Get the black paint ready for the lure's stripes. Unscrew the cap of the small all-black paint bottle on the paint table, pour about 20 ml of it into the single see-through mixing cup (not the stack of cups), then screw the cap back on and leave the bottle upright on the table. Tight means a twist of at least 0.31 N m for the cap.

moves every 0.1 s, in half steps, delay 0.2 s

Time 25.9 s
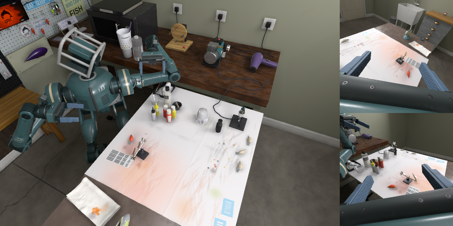C547 R391672415598519512516476404110e295723409 L474661471503537407400500497110e503708536

hold
R500496500 L500498500
R500488500e500490500 L500490500e500490500
R500478500e500478500 L500478500e500478500
R500468500e498468500 L500466500e500466498
R500460500e500460500 L500458500e500458502
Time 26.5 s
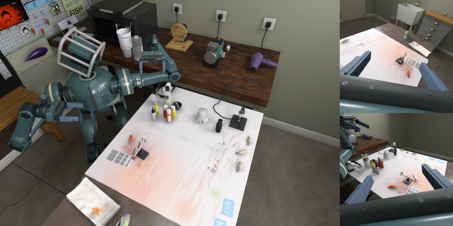C547 R391671415597519512516476404110e295722409 L474661471503537407400500497110e503707536

R500450500e502452498 L500450500e499450504
R500450500e504452497 L500452500e499450504
R500456500e502458500 L500456500e498456502
R500456500e500458500 L500456500e500456502
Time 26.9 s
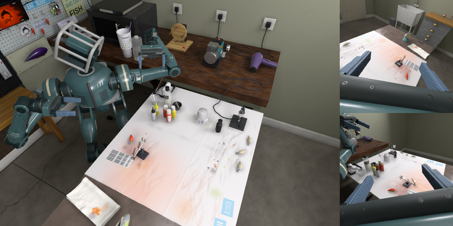C547 R391660415598519512516476404110e295714408 L474650471503537407400500496110e503698537

R500456500e500456500 L500456500e500456500
R500458500e500456500 L500456500e500458500
R500460500e498460500 L500460500e500460498
R500460500e500460500 L500460500e500460500
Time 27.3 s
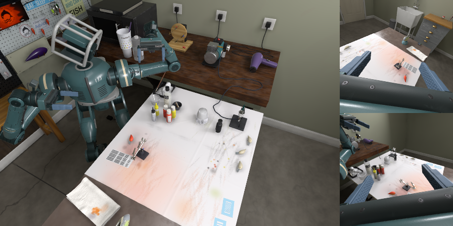C547 R391652415598519512516476404110e295704408 L474642471503537407400500496110e503688537

R500460500e500460500 L500460500e500460500
R500462500e500462500 L500462500e500462498
R500464500e498464500 L500464500e502464498
R500466500e498464500 L500466500e500466498
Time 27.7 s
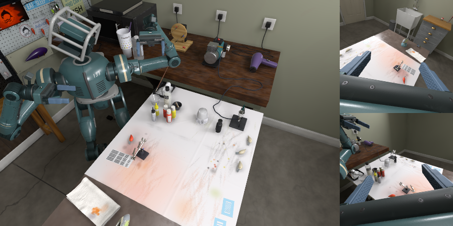C547 R391643415597519512516476404110e295695408 L474633471503537407400500496110e503679537

R500466500e500466500 L500466500e500466500
R500466500e500466500 L500466500e500466500
R500464500e500466500 L500464500e500464500
R500464500e500464500 L500464500e500464500
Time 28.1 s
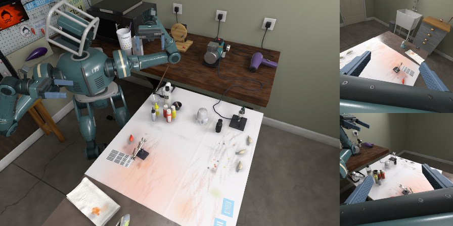C547 R391635415597519512516476404110e295688408 L474624471503537407400500496110e503672537

R500466500e500466500 L500466500e500466500
R500468500e500468500 L500468500e500468500
R500468500e500468500 L500468500e500470500
R500468500e500468500 L500468500e500468500
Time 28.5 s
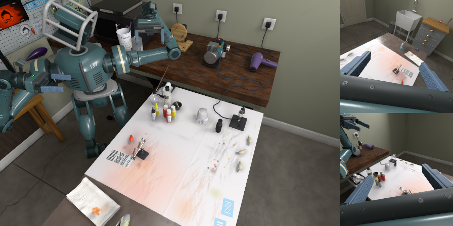C547 R391627415597519512516476404110e295680408 L474617471503537407400500496110e503664537

R500472500e498470502 L500472500e502472498
R500480500e497478505 L500480500e502482491
Re496490503
hold
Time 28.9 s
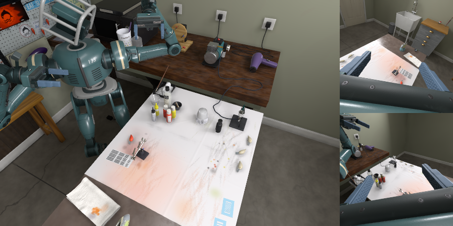C547 R391622415597519512516476404110e295673408 L474611471503537407400500497110e503658537

R500500500
hold
hold
R502500500500500502500 L506492501496506501500
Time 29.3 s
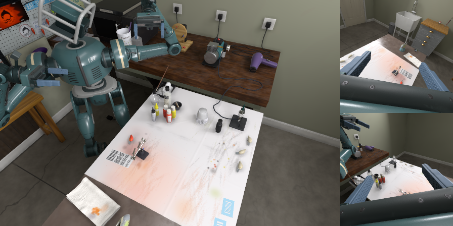C547 R391621415598519512516476404110e294672409 L474610471503537407400500496110e503657537

R506502499503500504500 L516484501491512504500
R509506496503502505500 L530474498485518507500
R509508496506502507496 L542464493480524510497
R511510496506502509500 L549458488476524513500
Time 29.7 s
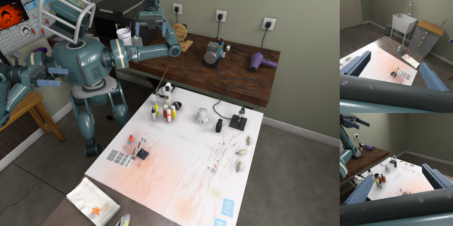C547 R392621415597520512517477404110e295672408 L476608471497533406400498502110e503659535

R515512495506502511497 L552456483475520518495
R517516494507502513500 L554456476474518520500
R517518494509504514497 L558458474472516520500
R519522494510504516500 L561460471472512522500
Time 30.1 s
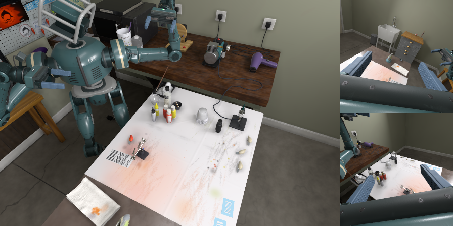C547 R395623414596527512517482403104e297669407 L487599468478515403403489520105e504665532

R521524494509504514500 L565460468472510524500
R519526492509504514500 L566462464473508526500e502508479
R519526492509504514496 L566464462473506528496e502508479
R519528494509504514500 L567468459475504528500
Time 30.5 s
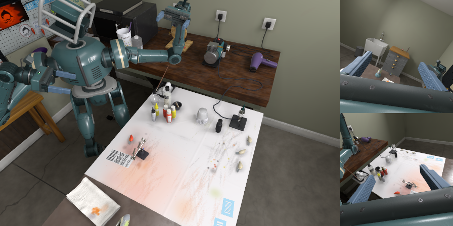C547 R399628412593536511515491402101e299666406 L500591461469491405408479533105e504668529

R519530494509506514497 L571472457476502530495
R519530494509506514500 L570476455476498530500
R519532494509506514500 L572480452478496531500
R519534492507506515500 L574486452478496533500
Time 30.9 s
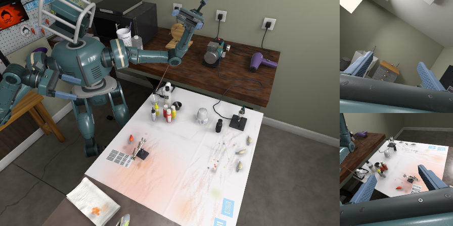C547 R403634411589545511512500401094e302665405 L514584452471467410415466540100e504668525

R519534492507506515496 L575490449478496533497
R519536494509506514500 L576498445482492532500
R519538494507506515497 L576504445485490534500
R517538492507506515500 L576514443487490535500
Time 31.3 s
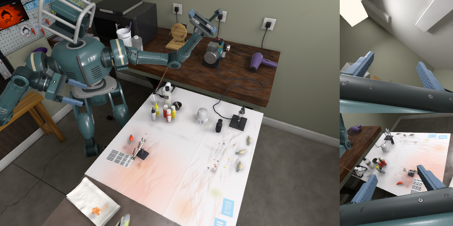C547 R407641410584553510508506401090e306663404 L528582443481450415422455544097e505669519

R517536494507506515500 L577522441489488535496
R517538494507508515500 L577532439491484535500
R517540494507508515495 L574542442495484534500
R517540494507508515500 L569554440499482533500
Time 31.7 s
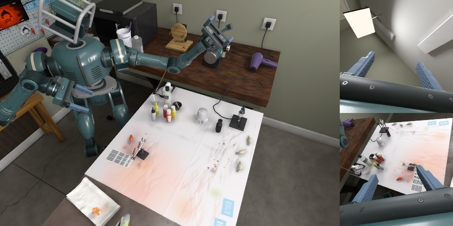C547 R411649408578561510503512401087e310663404 L544584430501440420432441543093e504671508

R517540492507508515500 L568564443503480534497
R517540492507508515500 L564574444507480533500
R517540494505508515496 L555578450510480529500
R513532495504508511500 L541568461513484522500
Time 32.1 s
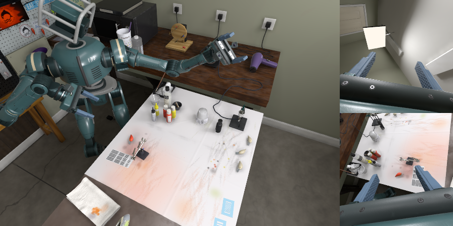C547 R415658406571570509494518402082e314663403 L561597416530443423444424535090e503673502

R509524496504506507500 L526552476511488514500
R505520497503504505500 L519542482508490511500
R506518499502504508500 L516546480508490511496
R507522496502504508500 L520556479513488514500
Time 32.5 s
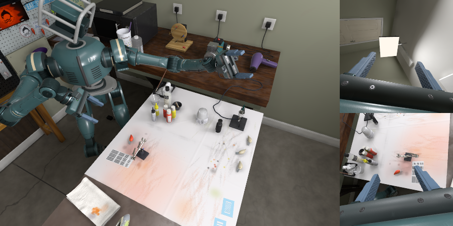C547 R418665405565575508488521403078e317663403 L569610409546454424453415523090e504669505

R511526496504506509497 L522570479517486515500
R511532496504508511495 L524586477522484516500
R513536495505508513500 L521602473526484517500
R515540495505508513500 L518606478528482517500
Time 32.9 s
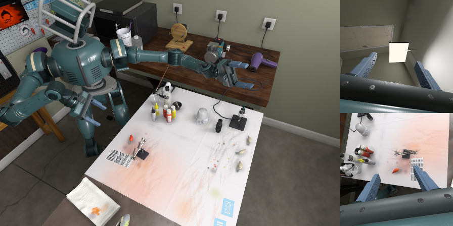C547 R420670405561579507483522404073e320663403 L573622405557466425460409510086e505660509

R515540495505510513500 L510608481530482516500
R513542495505510513495 L507608484532482516496
R513540493503510514500 L504606491532484514500
R513540493503510516500 L501604496532484514500
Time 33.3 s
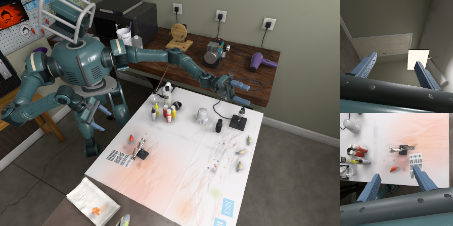C547 R423679404553585507474524406069e325663403 L576645401569489429471405486086e505656508

R513538495503510516500 L498602498533482513500
R513538495503510514496 L496598501533482511500
R513538493503510514500 L493594508533484509500
R513536495503512514497 L492594510535484509497e497500476
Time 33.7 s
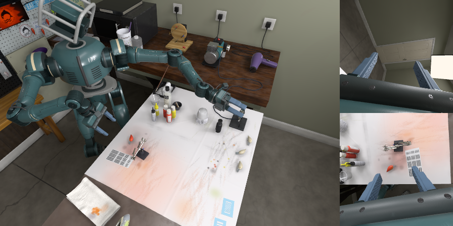C547 R426687402544590505465523409065e331664404 L577666400578511439483410461082e505656504

R511536496503512514500 L490590512535484509500e494500473
R509536494503512514500 L487584515532484508500e494504473
R511534496501510514500 L486586519532482508500
R511532496501510514496 L484582522534482507500
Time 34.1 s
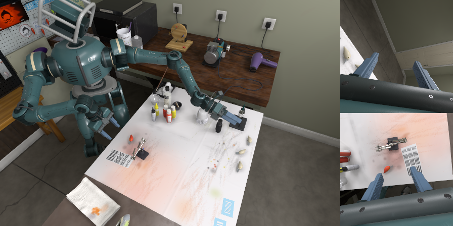C547 R428695401535594504455521413061e336664405 L575686403583530453494421439079e504657499

R509530496501512514500 L483576524534482507500
R509530496501512514497 L481574526534482505496
R509528496501510514500 L479570529534482505500
R509528494501512514500 L478566531534482505500
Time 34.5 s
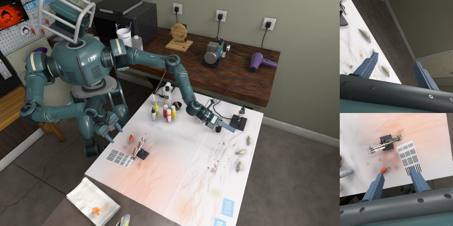C547 R430701400526596503447517417057e343664407 L572701407586541471505436423079e502660492

R507526494501512512500 L478560533533482503500
R507524496499512513495 L477558536533482501500
R507524496499512515500 L476552540533480501500
R507520496499510515500 L474544542533480499497
